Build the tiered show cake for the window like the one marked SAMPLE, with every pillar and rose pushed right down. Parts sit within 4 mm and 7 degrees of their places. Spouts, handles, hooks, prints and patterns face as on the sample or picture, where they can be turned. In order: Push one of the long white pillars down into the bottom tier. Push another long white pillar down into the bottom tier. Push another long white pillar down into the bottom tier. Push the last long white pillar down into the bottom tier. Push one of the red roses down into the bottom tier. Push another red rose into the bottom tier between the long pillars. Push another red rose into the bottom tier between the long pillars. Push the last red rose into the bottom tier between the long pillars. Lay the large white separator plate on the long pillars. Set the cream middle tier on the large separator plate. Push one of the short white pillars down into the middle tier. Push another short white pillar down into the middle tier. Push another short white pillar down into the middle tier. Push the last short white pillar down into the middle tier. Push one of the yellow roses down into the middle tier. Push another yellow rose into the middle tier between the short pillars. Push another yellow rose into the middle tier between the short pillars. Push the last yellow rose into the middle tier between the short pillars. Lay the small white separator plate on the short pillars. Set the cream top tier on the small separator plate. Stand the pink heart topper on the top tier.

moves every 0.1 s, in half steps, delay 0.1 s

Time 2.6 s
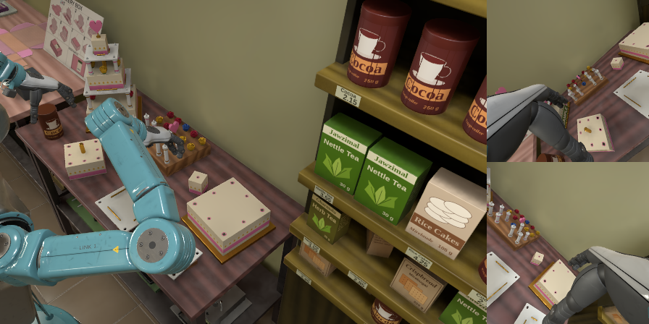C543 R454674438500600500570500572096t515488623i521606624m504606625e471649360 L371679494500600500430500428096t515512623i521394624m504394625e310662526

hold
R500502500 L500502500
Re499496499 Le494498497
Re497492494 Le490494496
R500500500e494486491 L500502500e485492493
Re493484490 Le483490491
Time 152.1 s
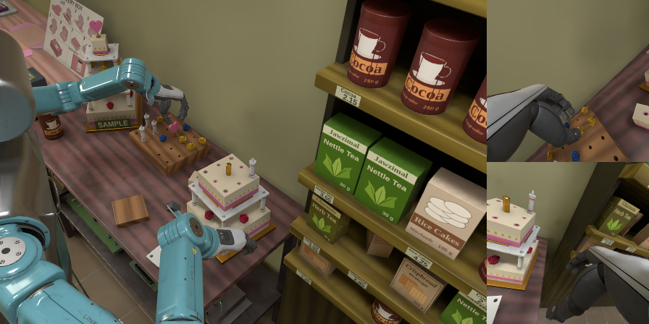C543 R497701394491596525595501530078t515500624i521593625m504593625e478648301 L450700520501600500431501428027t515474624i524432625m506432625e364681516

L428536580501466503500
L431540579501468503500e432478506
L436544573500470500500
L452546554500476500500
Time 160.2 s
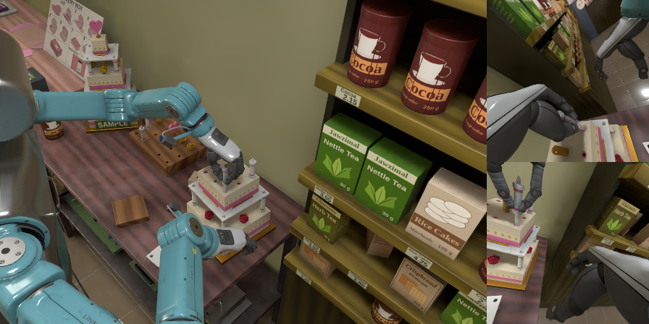C543 R497701394491596525595501530078t515500624i521593625m504593625e478648301 L496682436503600500405503531004t515464624i524446625m506444625e423667487

L500506500t502484494i498507497m500509495
L500514500
L500526500
L500536500i498507498
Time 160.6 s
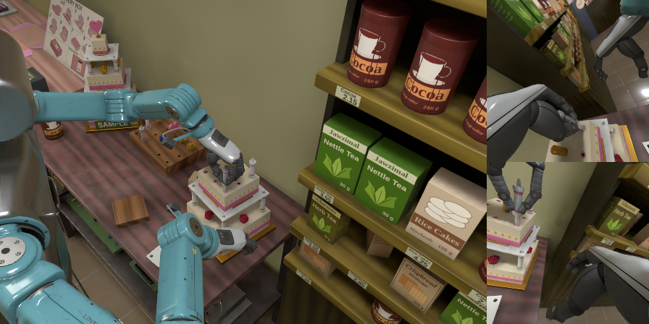C543 R497701394491596525595501530078t515500624i521593625m504593625e478648301 L496684436503600500405503531004t515464624i524446625m506444625e422667487

L500540500
L498540499
L497536501
L499524502
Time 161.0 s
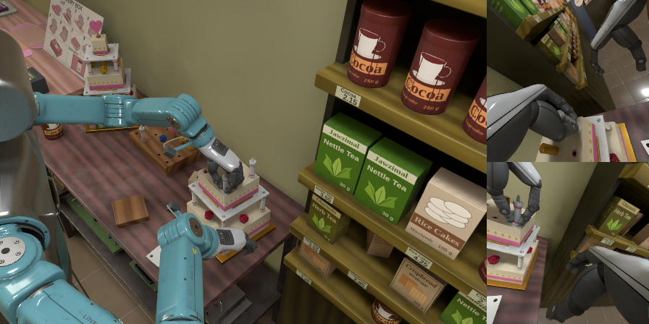C543 R497701394491596525595501530078t515500624i521593625m504593625e478648301 L496690436504600499405504531004t515464624i524446625m506445624e420672487

L499522502m500508497
L499512502
L499502502
L500500500
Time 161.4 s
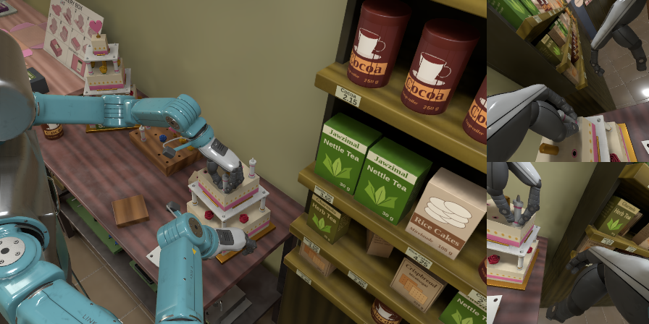C543 R497701394491596525595501530078t515500624i521593625m504593625e478648301 L496690436504600500405504531004t515464624i524446625m507444625e421672487

hold
hold
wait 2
Le500512491
Le500528478
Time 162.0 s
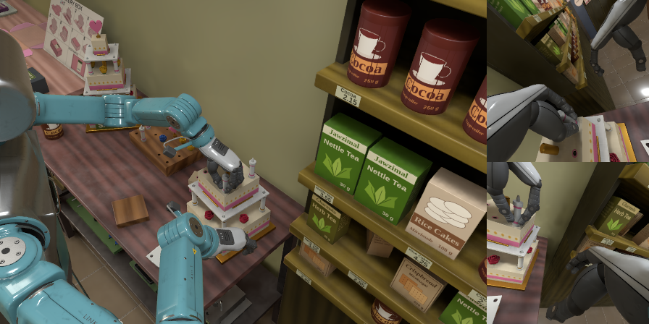C543 R497701394491596525595501530078t515500624i521593625m504593625e478648301 L496690436503600500405503531004t515464624i524446625m507444625e421671487

Le500536469
Le500528473
hold
hold
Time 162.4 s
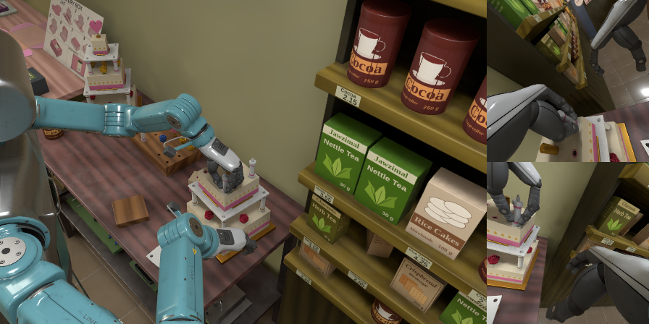C543 R497701394491596525595501530078t515500624i521593625m504593625e478648301 L496690436503600500405503531004t515464624i524446625m507444625e421677482

Lt501488496i499505498m499507497
Lt500496499i500502499m500502499
Lt500501500i500499500m500499500
Lt500501500
Lt500502500i499498500m500498500
Lt500502500i500497500m500497500
Lt500506500i500492500m500493500
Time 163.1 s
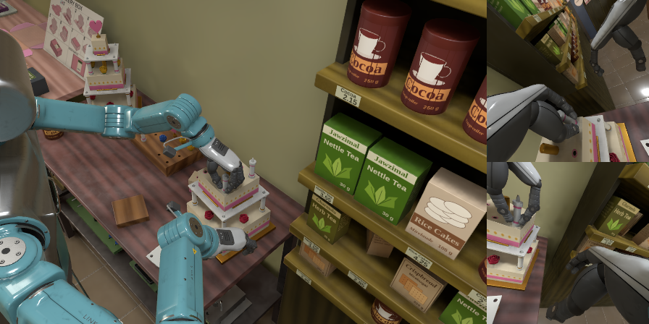C543 R497701394491596525595501530078t515500624i521593625m504593625e478648301 L496690436503600500405503531008t515466624i524444625m507442625e421677482

Lt500509500i501486499m500488500
Lt500506500i500489500m500488501
Li500494500m500495500
L500496500t500501500
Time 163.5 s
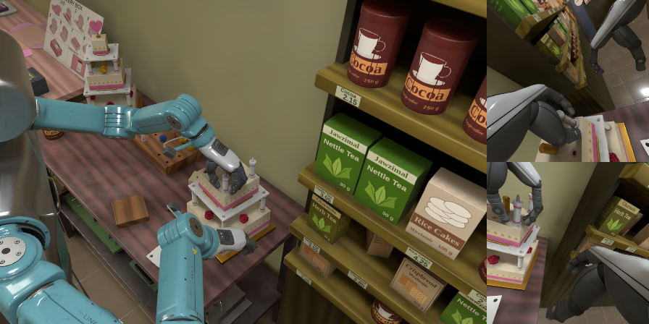C543 R497701394491596525595501530078t515500624i521593625m504593625e478648301 L496690436503600500405503531028t515474624i524431625m507431625e421677482

L500480500i500501500m500502500
L500458500
L500428500e521444511
L496410504500498500500e521420524
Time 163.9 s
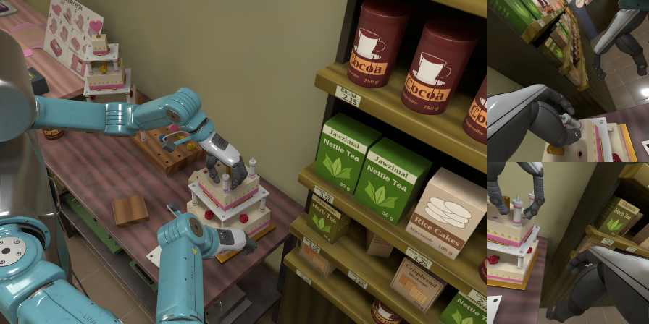C543 R497701394491596525595501530078t515500624i521593625m504593625e478648301 L496684436503600500405503531027t515474624i524432625m507432625e422675482

L478428529500490500500e499432547
L458464557500482500500e470460568
L443502577499478502500e450494576
L437526585499476502500
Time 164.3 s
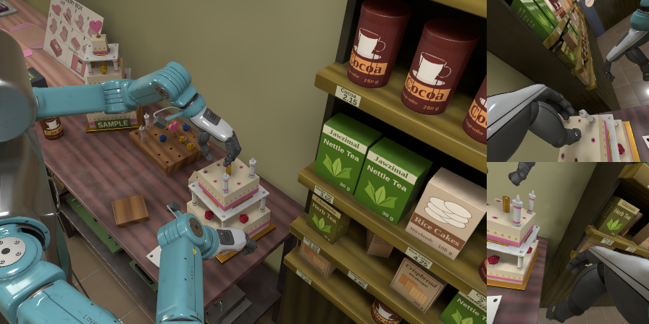C543 R497701394491596525595501530078t515500624i521593625m504593625e478648301 L490672444503600500403503522027t515474624i524432625m507432625e422662491

L434538585499474502500
L433538587499472502500
L434538586499474502500
L434538586501474503500
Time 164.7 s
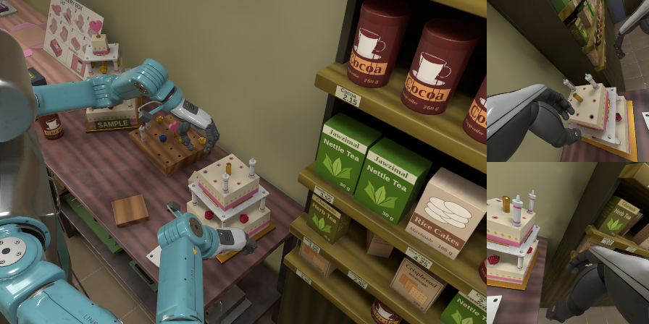C543 R497701394491596525595501530078t515500624i521593625m504593625e478648301 L474680465503600500400503501027t515474624i524432625m507432625e402670508

L436536586501474503500
L436536586499474502500
L434538586499474502500
L434538586501472503500
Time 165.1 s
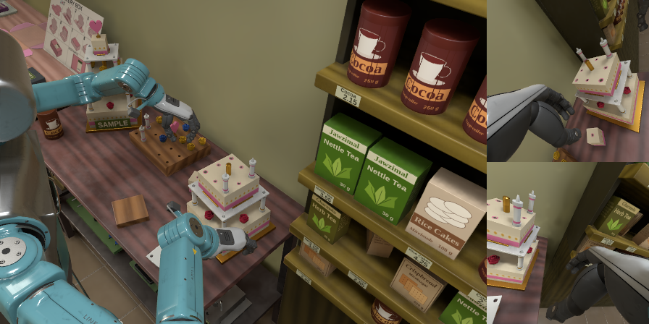C543 R497701394491596525595501530078t515500624i521593625m504593625e478648301 L460688483502600500402502481027t515474624i524432625m507432625e382673517

L434538586501472503500
L434538586500474500500
L434536586500474500500
L433536587499474502500
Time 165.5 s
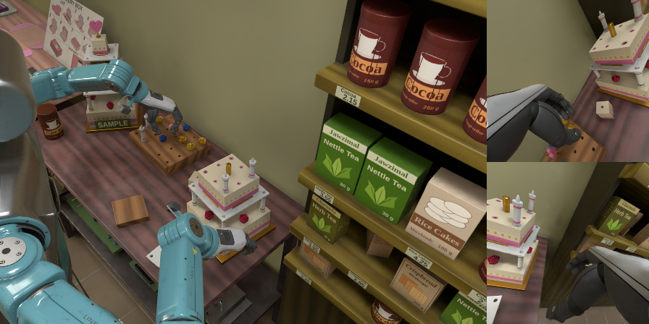C543 R497701394491596525595501530078t515500624i521593625m504593625e478648301 L446696501501600500407501462027t515474624i524432625m507432625e359671521

L436536586499474502500
L436538586502474501500
L434538586502472501500
L434538586500472500500
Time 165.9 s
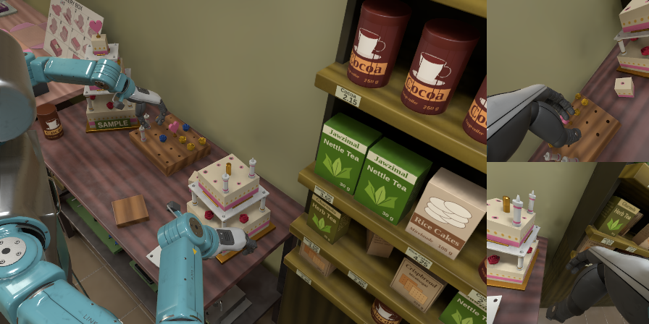C543 R497701394491596525595501530078t515500624i521593625m504593625e478648301 L434703517501600500415501447027t515474624i524432625m507432625e343662522

L439540581500476500500
L446546571499478502500
L463548546499486502500
L483542520500494500500
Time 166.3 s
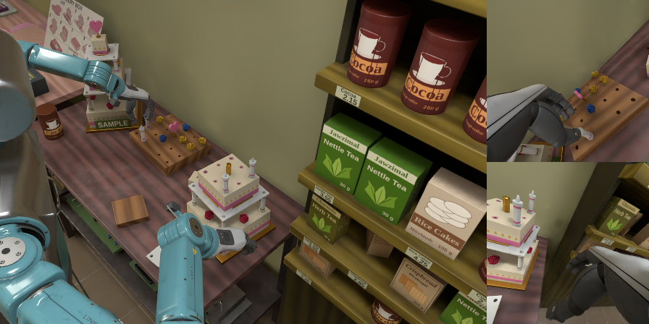C543 R497701394491596525595501530078t515500624i521593625m504593625e478648301 L421714534500600499426500433027t515474624i524432625m507432625e332646521

L496526504
hold
hold
hold
L502516501
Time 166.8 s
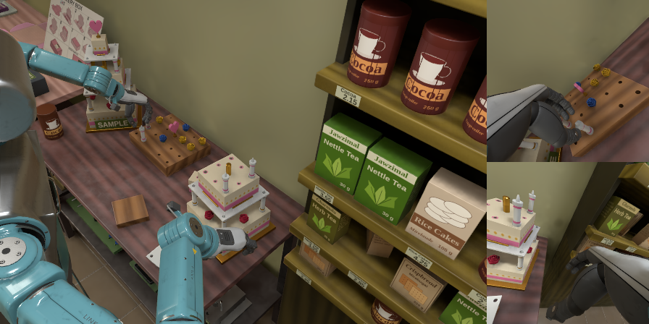C543 R497701394491596525595501530078t515500624i521593625m504593625e478648301 L420717535500600499426500432027t515474624i524432625m507432625e332646521

L504534502
L502554501
L500562500
L498558499
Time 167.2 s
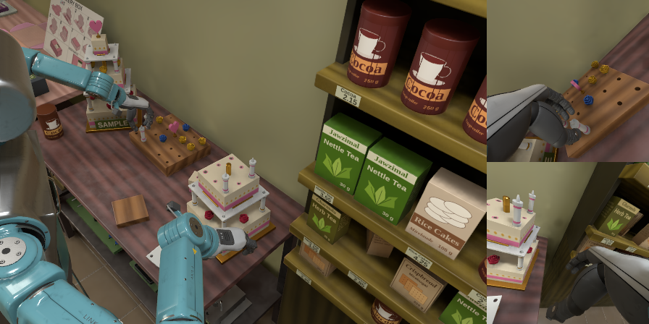C543 R497701394491596525595501530078t515500624i521593625m504593625e478648301 L421725535500600499426500432027t515474624i524432625m507432625e333654521

L500544500
L500524500
hold
hold
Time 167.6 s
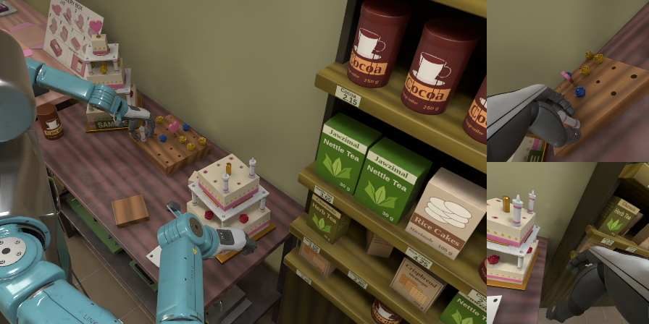C543 R497701394491596525595501530078t515500624i521593625m504593625e478648301 L421733535500600499426500432027t515474624i524432625m507432625e334658520

Lt500498500i500502500m500503500
Lt500496500i500504500m500505500
Li500504500
Lt500496500i500504500m500505500
Lt500496500i500504500m500505500
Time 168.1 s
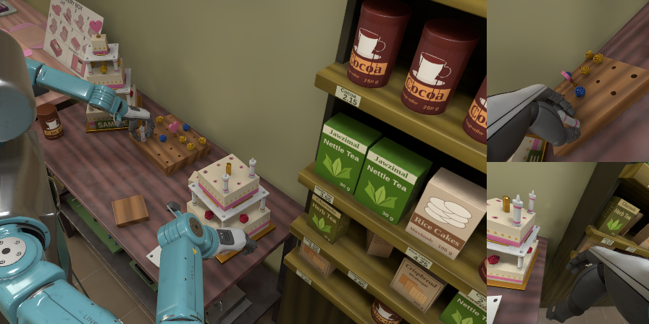C543 R497701394491596525595501530078t515500624i521593625m504593625e478648301 L421733535500600500426500432020t515471624i524436625m507437625e334658520

Li500504500m500505500
Lt500497500i500504500m500505500
Lt500497500i500504500m500505500
Lt500496500i500505500m500505500
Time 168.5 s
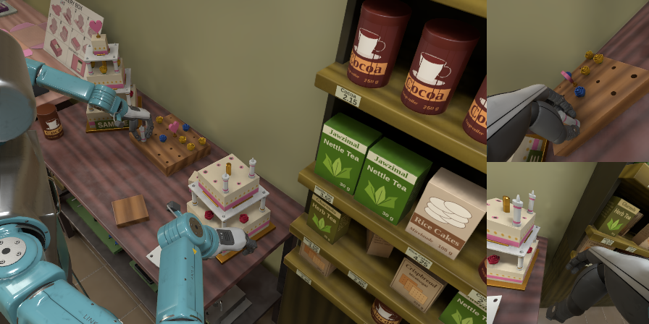C543 R497701394491596525595501530078t515500624i521593625m504593625e478648301 L421733535500600500426500432012t515468624i524440625m507442625e334658520

Lt500496500i500505500m500501500
Lt500501500i500505500
Lt500499500i500502500m500502499
Lt500493498i499502499m499506498
